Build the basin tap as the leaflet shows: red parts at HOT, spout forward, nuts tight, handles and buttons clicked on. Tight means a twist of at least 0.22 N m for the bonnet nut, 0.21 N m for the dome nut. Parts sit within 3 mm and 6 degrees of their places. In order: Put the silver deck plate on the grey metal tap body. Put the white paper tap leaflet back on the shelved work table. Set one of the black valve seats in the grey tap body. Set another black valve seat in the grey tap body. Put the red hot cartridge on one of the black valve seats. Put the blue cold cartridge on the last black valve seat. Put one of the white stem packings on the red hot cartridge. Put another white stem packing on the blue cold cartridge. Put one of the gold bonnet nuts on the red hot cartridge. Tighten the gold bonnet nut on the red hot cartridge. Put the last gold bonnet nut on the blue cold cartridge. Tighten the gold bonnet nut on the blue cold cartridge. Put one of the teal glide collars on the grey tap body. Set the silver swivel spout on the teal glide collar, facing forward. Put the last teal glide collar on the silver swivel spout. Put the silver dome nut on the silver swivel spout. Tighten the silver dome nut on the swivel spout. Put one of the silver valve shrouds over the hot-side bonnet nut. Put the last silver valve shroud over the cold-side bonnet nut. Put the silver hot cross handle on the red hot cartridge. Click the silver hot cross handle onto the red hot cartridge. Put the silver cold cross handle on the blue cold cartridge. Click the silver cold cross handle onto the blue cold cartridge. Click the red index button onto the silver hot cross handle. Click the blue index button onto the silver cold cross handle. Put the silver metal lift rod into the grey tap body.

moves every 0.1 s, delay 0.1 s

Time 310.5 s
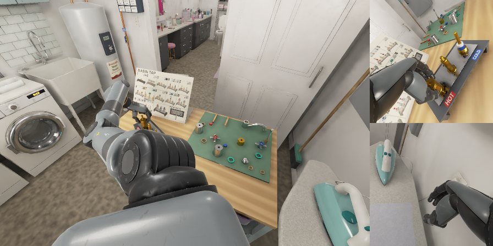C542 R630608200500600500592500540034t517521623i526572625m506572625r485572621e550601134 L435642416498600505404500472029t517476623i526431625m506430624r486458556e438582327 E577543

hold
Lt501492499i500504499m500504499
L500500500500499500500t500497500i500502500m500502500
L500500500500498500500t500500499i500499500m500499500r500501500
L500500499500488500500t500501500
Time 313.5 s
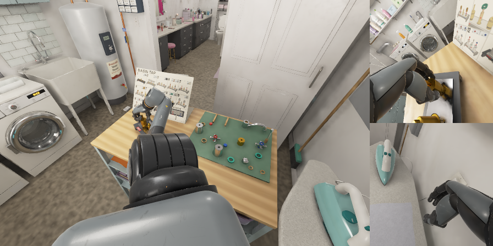C542 R630607200500600500592500540034t517521623i526572625m506572625r485572621e551601134 L435640417495600501596505473031t517478624i526430625m506430625r487460566e465611321 E577543

Lt501488497i500505498m500505497r500500497
L500500500500501500500t501484497i499507498m500508497
L500500500500503500500r500500497
L500499499500514500500t501485497i499508499r500500497
L500500499500527500500
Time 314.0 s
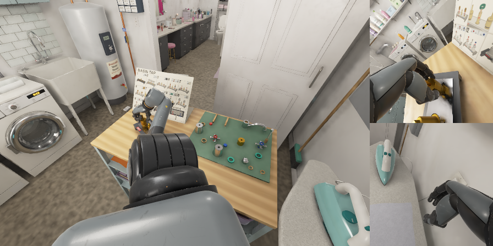C542 R630608200500600500592500540034t517521623i526572625m506572625r485572621e551601134 L435640417495600501595505468029t517476623i526431624m506430624r487460563e464611320 E577543

L500500499500541500500r500500497e470500468
L500500499500551500500r500500497
L499500498500556500500
L499500498500557500500r500499497e457478474
L499500498500556499500
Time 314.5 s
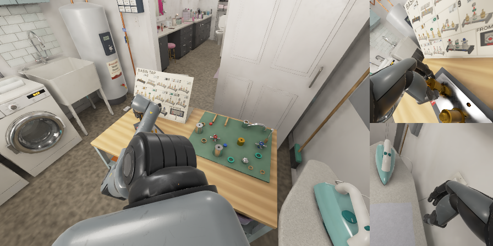C542 R630608201500600500592500540034t517521623i526572625m506572625r485572621e551601134 L436640417494600503537505407029t517476623i526431625m506430625r487460559e449609305 E577543

L499500498500556499500
L499500498500554499500r500499499
L498501498500552499500
L498501499499552499500
L499501499499553499500
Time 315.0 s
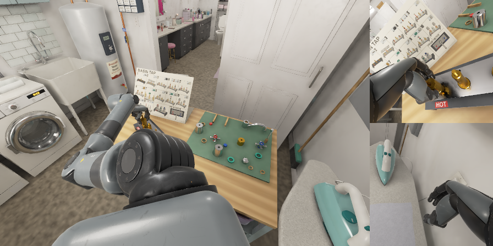C542 R630608201500600500592500540034t517521623i526572625m506572625r485572621e551601134 L436641416496600505442502419029t517476623i526431625m506430625r487458557e431591306 E577543

L499500499500547499500
L500500500500538499500
L500500500499523500500
L500500500499509500500
L500500499500502500500
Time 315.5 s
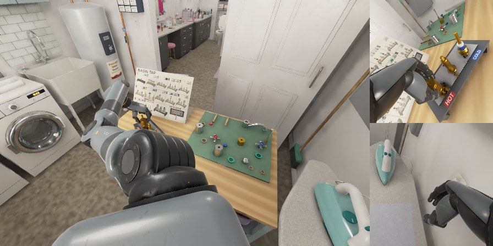C542 R630608200500600500592500540034t517521623i526572625m506572625r485572621e551601134 L435642416499600505404500472029t517476623i526431625m506430625r487458557e437581327 E577543

hold
L500500500
hold
Lt502487497i499507498r500499500
Lt501494499i500503499m500503499
L500500500500499500500t500501500i500499500m500499500r500501500
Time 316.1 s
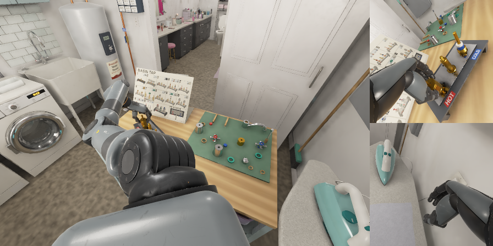C542 R630608200500600500592500540034t517521623i526572625m506572625r485572621e551601134 L435642416499600505404500473029t516476623i526431625m506430625r486457556e438581328 E577543

L501500500500490500500r500501500
L501500500500478500500t500501500i500498500m500498500
L500500499500464501500t500501500i500497500m500497500
L501500499500453500500t500503500i500496500m500496500e489526451
L502500499500447500500t500505500i501494500m500496500r500501504e501533454
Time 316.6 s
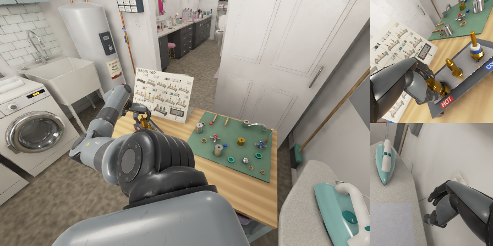C542 R630607200500600500592500540034t517521623i526572625m506572625r485572621e551601134 L435642416496600504422500437035t516479624i526428625m506427625r487458557e433585317 E577543

L502500501501445500500m500497500r500501505
L503500502502446500500i500497500r500500507e519533476
L503500503501445500500r500501506
L502500503501444500500r500501505
L501500503500443501500t501500500i500501500
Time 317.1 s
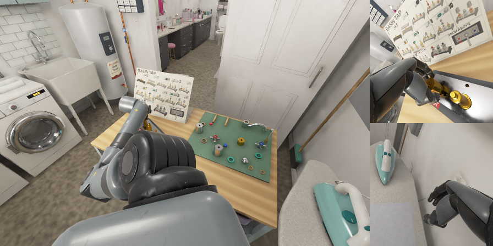C542 R630608201500600500592500540034t517521623i526572625m506572625r485572621e551601134 L436641416496600504513504401043t516483624i526423625m506424625r487460564e439602301 E577543

L500501502500443501500
L499500502500443502500
L499500501499449502500
L499499501499460501500
L499500500499475501500
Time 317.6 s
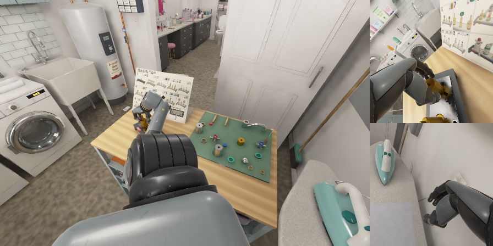C542 R630608200500600500592500540034t517521623i526572625m506572625r485572621e550601134 L435641417495600502590505457043t517483624i526424625m506424625r487460566e460612314 E577543

L499500499499489501500
hold
L500499499
Li500501500m500501500
Lt500495500i499506500m500505500
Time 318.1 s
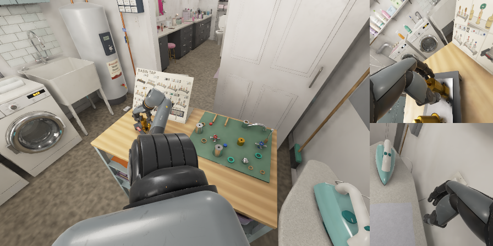C542 R630608201500600500592500540034t517521623i526572625m506572625r485572621e551601134 L435640417495600501596505471043t517483624i526424625m506424625r487460566e465611320 E577543

hold
L500500500500499500500i499506500m500505500
Lt500496500i499506500m500505500
L500500500t500496500i500501500m500505500
Lt500496500m500500499
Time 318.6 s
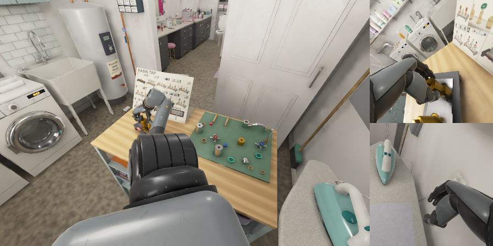C542 R630608200500600500592500540034t517521623i526572625m506572625r485572621e551601134 L435640417495600501596505472032t517478624i526430625m506429625r487460566e465611320 E577543

Li500505499m500502499
Lt500491498i499508498m500505498r500499498
Lt501486496i499511497m500509497r500500497
Lt501486496
L501500499500509500500t501485497i499511498m500509498r500500497
L501499499500522500500t501485497r500500497
L500499499500536500500
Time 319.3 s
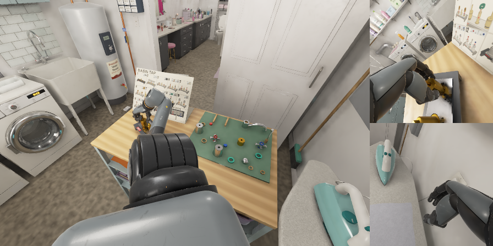C542 R630608200500600500592500540034t517521623i526572625m506572625r485572621e551601134 L435641417495600501594505467029t517476623i526431625m506431624r487460563e464611319 E577543

L500500498500548500500r500500497e466499465
L500500498500554500500
L500500498500556500500
L499500498500557499500r500499498
L499500498500557499500
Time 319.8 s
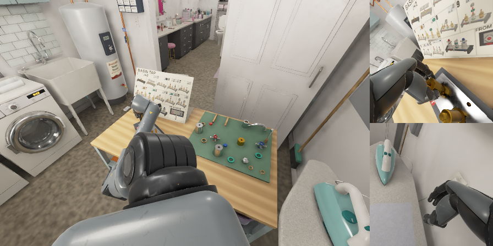C542 R630608200500600500592500540034t517521623i526572625m506572625r485572621e551601134 L436640417493600503536505407029t517477624i525432625m506431625r487460559e448608304 E577543

L499500498500555499500
L499500498500553499500r500499499
L498501498500552499500
L498501498500553499500
L499500499500550499500
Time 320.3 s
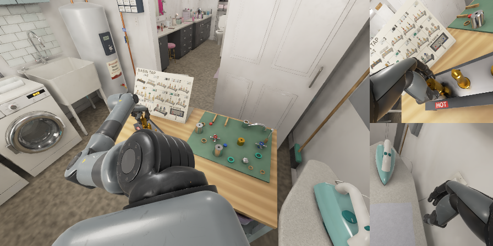C542 R630608201500600500592500540034t517521623i526572625m506572625r485572621e551601134 L436641416496600505440502420029t517477623i525432625m506431625r487458557e432590308 E577543

L499500499499542499500
L499500500499530500500
L500500500500515500500
hold
hold
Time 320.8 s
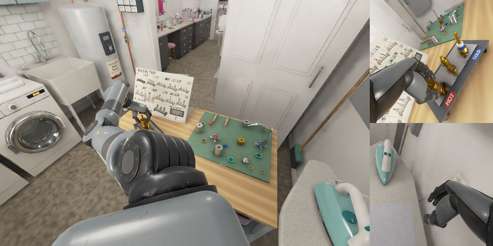C542 R630608200500600500592500540034t517521623i526572625m506572625r485572621e550601134 L435642416499600505404500473029t517477624i525432625m506431625r487458557e438581327 E577543

Lt501486497i499508498m500506498r500499499
L500500500499497500500t501494499i500503499m500503499
L500500499500487500500t500501500i500499500m500499500r500501500
L500500499500474501500t500501500m500499500r500501501
L499500500500460501500t500501500i500498500m500498500
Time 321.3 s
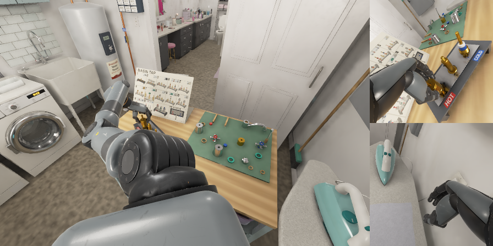C542 R630608200500600500592500540034t517521623i526572625m506572625r485572621e550601134 L435642416498600505406500465030t517478624i525432625m506431625r486457556e436583325 E577543

L500501500500450500500t500502500i500498500m500498500e492527452
L502501500501446499500t500505500i500495500m500496500e504534456
L502500501501445500500i501492499m500494499r500501504e514535466
L502499502501445500500i501493499r500502506
L503499503501444500500i500497500m500498500r500502506e533535493
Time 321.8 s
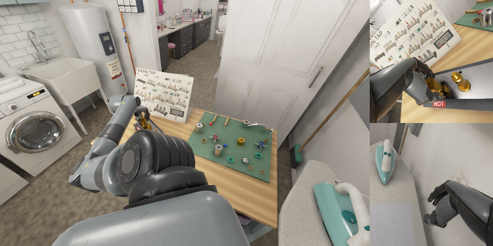C542 R630608201500600500592500540034t517521623i526572625m506572625r485572621e551601134 L436641416496600503468502405040t516482624i526426625m506425625r487458558e435597304 E577543

L502499502501443501500i500501500r500500505
L501499502501443501500m500501500r500500504
L500500502500443501500
L500500502500444501500
L500499502500452502500t500499500
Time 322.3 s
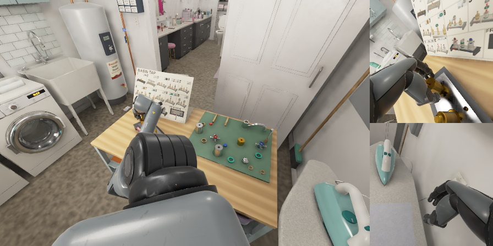C542 R630608201500600500592500540034t517521623i526572625m506572625r485572621e551601134 L436641417496600502566505425044t516484624i526423625m506423625r487460566e455612308 E577543

L499499501499464502500
L499499500499479501500
hold
hold
hold
